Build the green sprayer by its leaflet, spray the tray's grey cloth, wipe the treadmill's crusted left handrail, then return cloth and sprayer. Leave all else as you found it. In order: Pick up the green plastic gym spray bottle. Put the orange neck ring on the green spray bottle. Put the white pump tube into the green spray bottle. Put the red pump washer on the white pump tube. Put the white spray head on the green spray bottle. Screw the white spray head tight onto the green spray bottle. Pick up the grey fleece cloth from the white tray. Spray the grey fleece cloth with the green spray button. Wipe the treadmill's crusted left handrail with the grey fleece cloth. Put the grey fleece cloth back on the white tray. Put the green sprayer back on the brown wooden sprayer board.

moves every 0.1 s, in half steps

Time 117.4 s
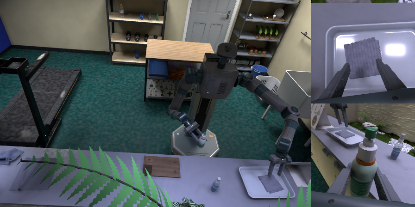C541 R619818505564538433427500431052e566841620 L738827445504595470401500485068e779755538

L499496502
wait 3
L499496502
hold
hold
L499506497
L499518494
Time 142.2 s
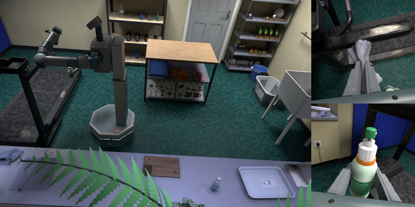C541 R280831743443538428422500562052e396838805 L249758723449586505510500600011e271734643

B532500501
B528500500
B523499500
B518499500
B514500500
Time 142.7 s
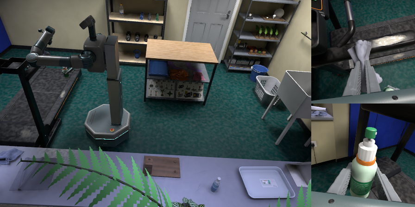C541 R266831743443538427422500562052e382838805 L235758723449586505510500600011e258734644

B510500500
B505500500
hold
hold
hold
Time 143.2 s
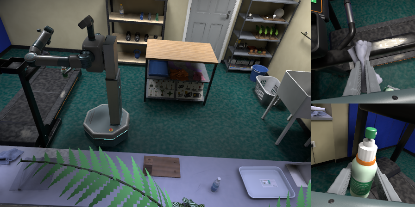C541 R263831743443538427422500562052e379838805 L233758723449586505510500600011e255734644

hold
L487508501499504497500e502488489
L473518504499504494500e502480485
L453532510499508490500e504470479
L438544515500510486500e505464482
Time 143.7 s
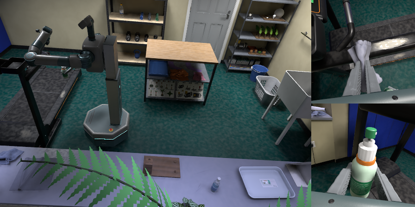C541 R263831743443538427422500562052e379838805 L229761724451587504511501599011e255731642

L427552518498512485500e504468490
L422552519499512483500e501488503
L422552519501512484500e496516517
L424554518500512486500e494530527
L439558513500510488500e494536527
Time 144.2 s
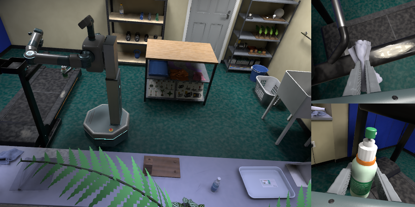C541 R263831743443538428422500562052e379838805 L213772728463593506518501598011e255730644

L458560511500508493500e496536521
L477560507e498540506
L492558502e499536502
L500548500
L503536499
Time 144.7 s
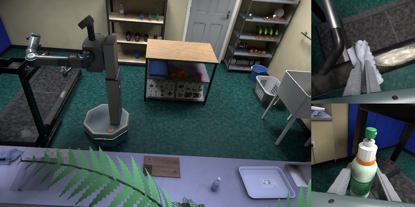C541 R263831743443538427422500562052e379838805 L207784730466594507521500598011e255737646

L503520499
L503512499
hold
hold
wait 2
L501506506
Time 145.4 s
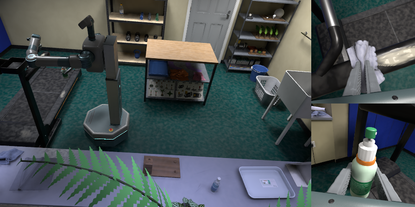C541 R263831743443538427422500562052e379838805 L207786730466594507521500598011e255738645

L502506515
L501506536500504500500
L502506556
L503504573501506498500
L505504581501506498500
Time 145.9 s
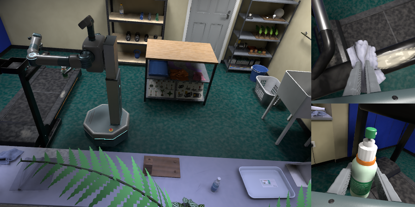C541 R263831743443538428422500562052e379838805 L207786737466594507522500598011e254737653

L504504583501508498500
L504504583
L504504583502506501500
L503504585502506501500
L503504585502508501500
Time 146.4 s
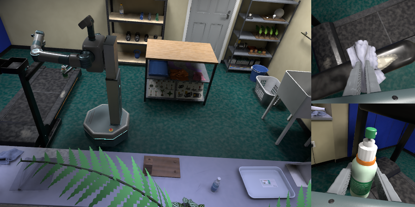C541 R263831743443538428422500562052e379838805 L207786754467594508525500597011e255736669

L503504585
L504504583500506500500
L504504583500506500500
L504504583502508501500
L505504581
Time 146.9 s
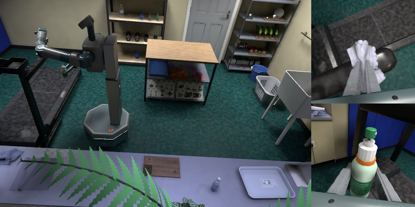C541 R263831743443538428422500562052e379838805 L207786772467594509529501596011e259734687

L508504574503506499500
L513504561503506499500
L519504533
L522504500
L518504464500500500500
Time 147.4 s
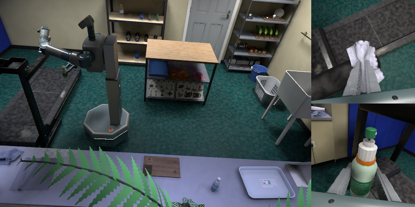C541 R263831743443538427422500562052e379838805 L209786782467594511531500595011e263734696

L512504437
L506502421499498497500
L503502414499496497500
L503502414
L503502414498496499500
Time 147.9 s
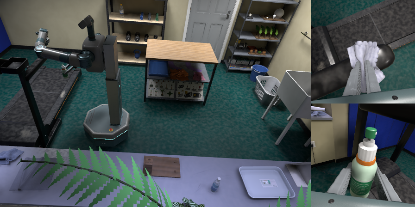C541 R263831743443538427422500562052e379838805 L210786768466594511529499596011e257735680

L504502412498496499500
L504502412499496497500
L502502411499494497500
L501502413
L501502413498496499500
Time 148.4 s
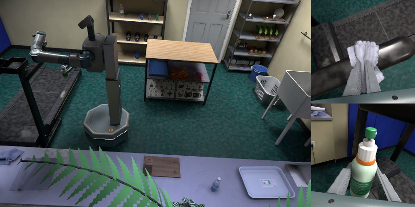C541 R263831743443538427422500562052e379838805 L210786751466594510526499597011e255736663

L501502413498496499500
L501502413498494499500
L502500416
L502490426498496499500
L503474440498496499500
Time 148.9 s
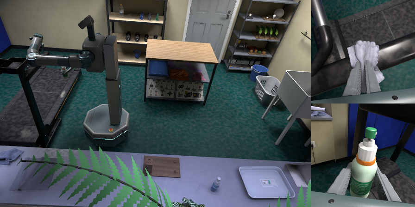C541 R263831743443538427422500562052e379838805 L210786734466594508523500597011e255737648

L503452462
L506434480
L513424487499496502500
L524426485500492504500
L544430471501484510500
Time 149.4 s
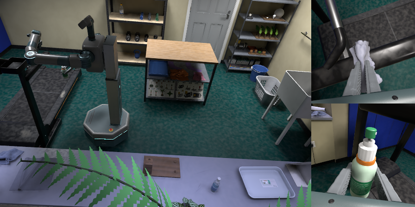C541 R263831743443538427422500562052e379838805 L211774729465593507520500598011e255730644

L562436459502478515500e509452463
L577438450503472518500e515432455
L580444449503472518500e520414458
L560462462501478513500e517428473
L534480477
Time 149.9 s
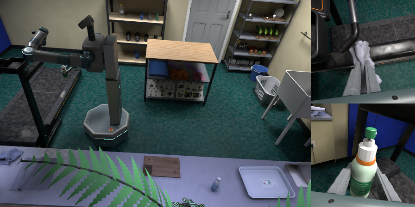C541 R263831743443538427422500562052e379838805 L224762720453588502504500600011e258716635

hold
hold
hold
L503498499500498500500
hold
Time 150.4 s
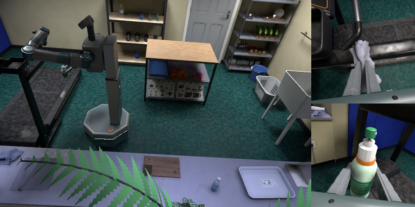C541 R263831743443538427422500562052e379838805 L226762719453588501501500600011e258714635

hold
L503498499500498500500
B499500500
L504498498 B494500500
L504498498 B487500500
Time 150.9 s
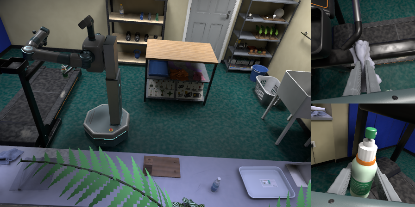C541 R264831743443538427422500562052e380838805 L226762719453588500501500600011e259714635

B479500499
B473500499
B466501499
B461501499
B455501499
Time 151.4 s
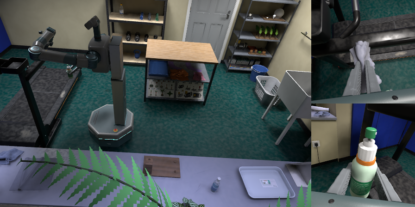C541 R280831743442538428422500562052e396838805 L242762720453588501501500600011e275714635

B450500499
B445501499
B441501499
B436501499
B433501498
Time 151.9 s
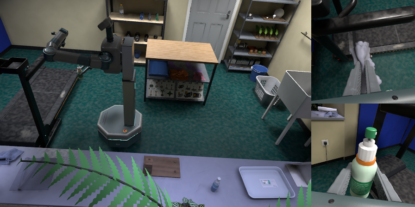C541 R310831743442538428422500563052e426838804 L272762719453588501501500600011e304714635

B431501498
B429501498
L501498498500498500500 B427501499
B426501499
B426501498
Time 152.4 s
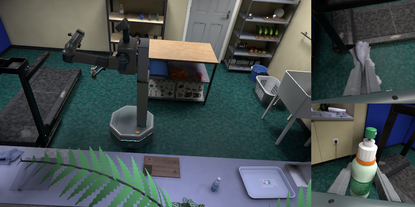C541 R348831742442538428422500563052e465838803 L310762719453588501502500600011e342714635

B426501498
B427501498
B429501498
B432501498
B434501499
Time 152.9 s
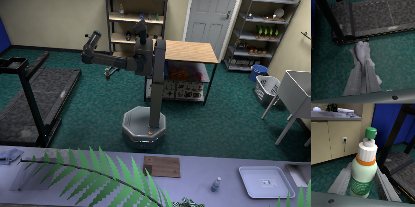C541 R387831742441538429423500564052e504838802 L349762719453588501502500600011e380714635

B437501499
B442501499
B447500499
B451500499
B456501499
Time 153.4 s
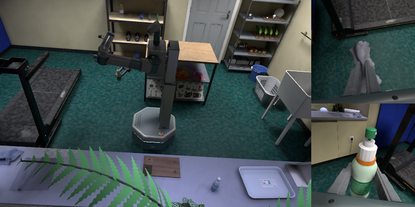C541 R418831741441538429423500564052e535838801 L379762719453588501503500600011e410714634

B462501499
B469500499
B475500499
B481500500
B488500500
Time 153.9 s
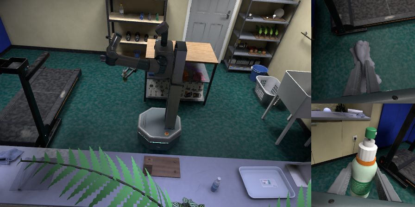C541 R434831741441538429423500564052e551838800 L395762718453588501503500600011e426714634

hold
B499502503
B501505509
B501508515
B501511522
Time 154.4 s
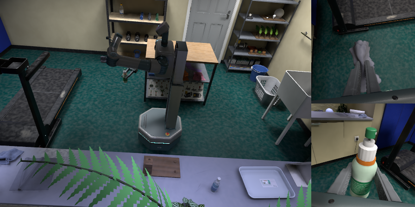C541 R434831737442538428422500562052e550838798 L396762713453588500501500600011e429714629

B501514529
B501518536
B501521542
B502524549
B502526554
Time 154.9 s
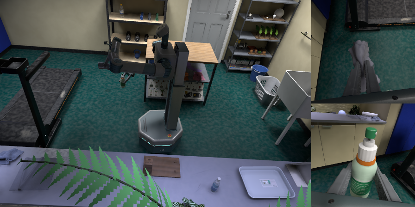C541 R431831710453538420414500551052e537838787 L396762682453588494487500599011e441714602

B502529559
B501531564
B501534569
B502536573
B502537576
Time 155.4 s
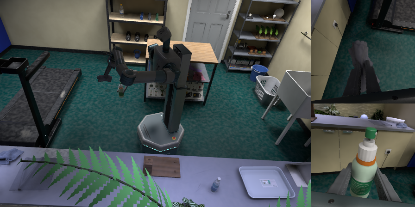C541 R434831664474538411404500528052e518838765 L407762628456588483463500593011e469714562

B501538579
B501540582
B502541584
B502542585
B501542586
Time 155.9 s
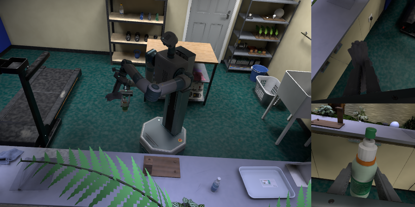C541 R453831609502538408400500498052e503838731 L439762567464588470437500578011e517714523

B501543586
B501542586
B501542585
B501541584
B502540582
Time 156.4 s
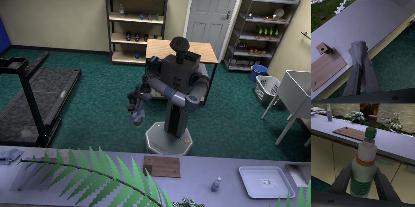C541 R490831561531538413406500467052e499838693 L489762517475588461416500554011e578714500

B502538579
B501537576
B501536572
B502534568
B502531564
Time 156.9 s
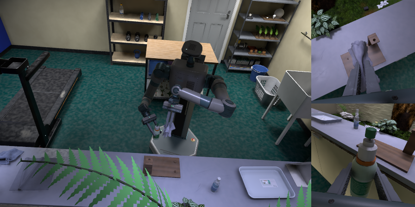C541 R533831531553538425418500442052e505838660 L545762488486588455404500529011e635714496

B501528560
B501526554
B502524548
B502521542
B501517536
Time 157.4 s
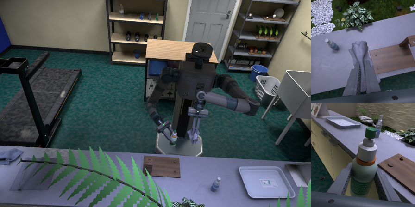C541 R567831517567538436431500428052e515838638 L587762478495588453400500510011e674714503

B501514529
B501511522
B501507515
B501504509
hold
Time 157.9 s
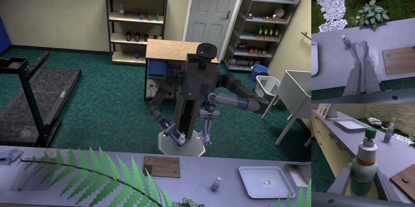C541 R581831514572538442437500423052e520838630 L604762476499588453400500502011e688714507

hold
hold
hold
hold
hold
hold
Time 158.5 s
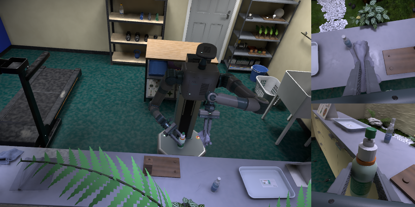C541 R581831514572538442437500422052e520838630 L604762476499588453400500502011e688714507

R485496493 L523506498
R466494483500502500500 L546516491502496501500
R439490466500504500500 L583530482503494502500
R419488453 L610542473504492500500
R403486443499506502500 L626548469504490500500
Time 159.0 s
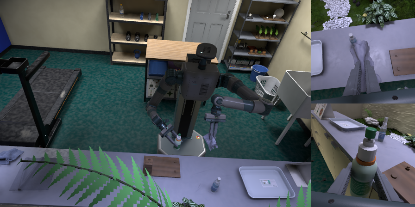C541 R570830508571538441436501423052e514837627 L617767472500589455400499500011e699718509

R397484442499506502500 L632550468504490500500
R395484442499508502500e447480457 L634550469504490500500
R395484442e450480456 L633550471504490500500
R395484442498506499500 L633550471504490500500
R395486442498506499500 L634550469504490500500
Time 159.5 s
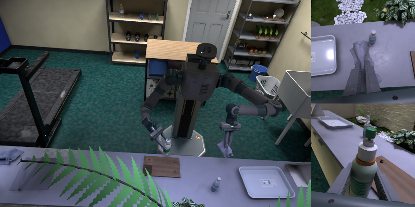C541 R548827495569538438433500426052e502832618 L644778465502591458400499494011e722727517

R393486441500508500500 L634552469504490500500e589534554
R395486442500508500500 L634552469504490500500e585532557
R396484441500508500500e460476448 L634550469504490500500e574528555
R396484441499506502500e463476446 L634548469504490500500e567528555
R395486442499506502500 L632550468504490500500e560530550
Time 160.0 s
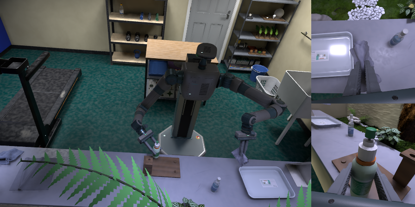C541 R526825483566538435429500429052e493827608 L672789457503592462401498488011e739734528

R398484444499506502500 L632550468504490500500e555526552
R429488462 L634550469504490500500
R461492480500504500500 L634550469503490499500
L634548469503490499500
L634550469503490499500
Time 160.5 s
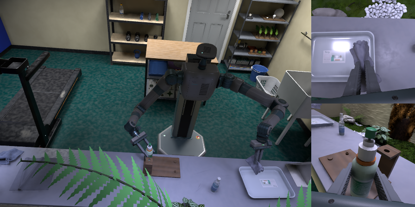C541 R514823477564538433428500431052e488823601 L699800450505594465402499482011e750739538

L632550468503490499500
L632550468503490499500
L631550470503490499500e510516514
L630552471504490498500e502516504
L620556472503490499500e496518495
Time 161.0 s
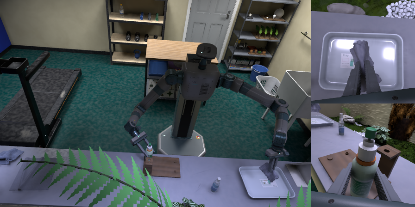C541 R514823477564538433428500431052e488823601 L727811443507595469403499476011e753743543

L602564475503492499500
L575570483501494498500
L547574490
L524580496499496497500
L510584499
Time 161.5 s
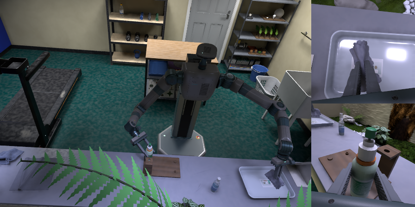C541 R514823477564538433428500431052e488823601 L739827439508595470404500474011e752749542

L502586501
L499580502
L499568502
L501554503
L501534503
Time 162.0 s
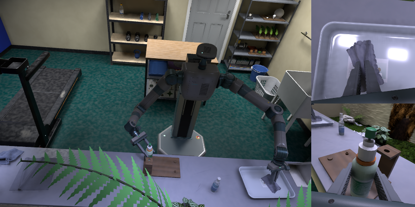C541 R514823477564538433428500431052e488823601 L740842439509595470404500473011e749757541

L499516502499500502519
hold
hold
hold
L499498502500500500520
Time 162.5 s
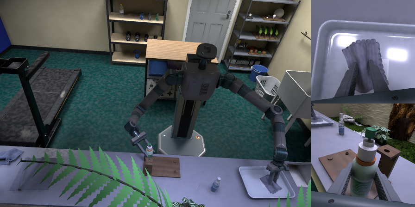C541 R514823477564538433428500431052e488823601 L740844439508595470404500473045e749758541

hold
L499498502500500500520
hold
hold
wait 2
R506498494 L501486503
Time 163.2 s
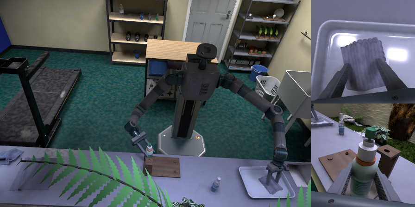C541 R514823477564538433428500431052e488823601 L740844439508595470404500473070e749758541

R513500487 L501472503
R526504474 L501452503
R536508466 L501438503
R542512460498500499500 L500428504
R540512459 L498424511
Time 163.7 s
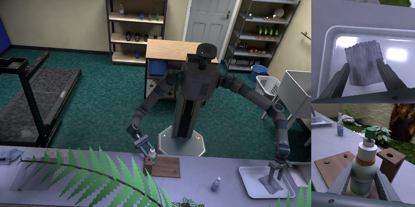C541 R521825470564537433428500431052e490824596 L740833439508595470404500473070e751754542

R529514469 L494420520e517460511
R519514481 L491418532
R510518492 L488416549
R505518496 L483416560
L482416569
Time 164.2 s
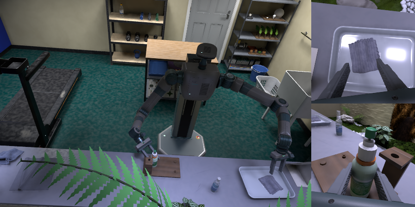C541 R524829466564537433428500431052e494825593 L737817448508595470404500473070e757746548

R503506499500500500520 L481418571
L480418573
L480422568
L485444550
L492470528
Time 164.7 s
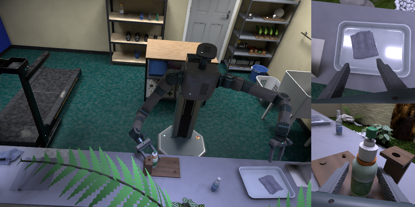C541 R524829466564537433428500431072e494826593 L734802460508595469404500473070e764740558

hold
hold
R499498502
hold
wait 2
R496498502
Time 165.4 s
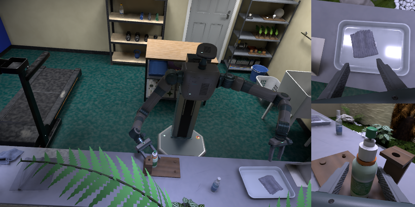C541 R524829466564537433428500431072e494826593 L734801461508595470404500473070e764740559

hold
hold
hold
hold
R495494508
R486488517
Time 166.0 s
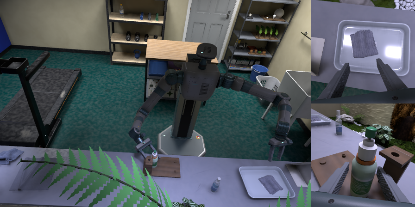C541 R524829466564537433428500431072e494825593 L734801461508595470404500473070e764740559

R475482529
R463476540
R453472548
R449468553e471488538
R444466559e470486543
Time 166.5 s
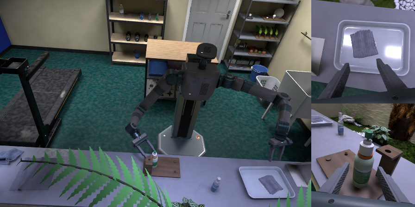C541 R515824475564537433427500431072e489823600 L734801461508595470404500473070e764740559

R438464565
R435462568
R436462566
R455472548
hold
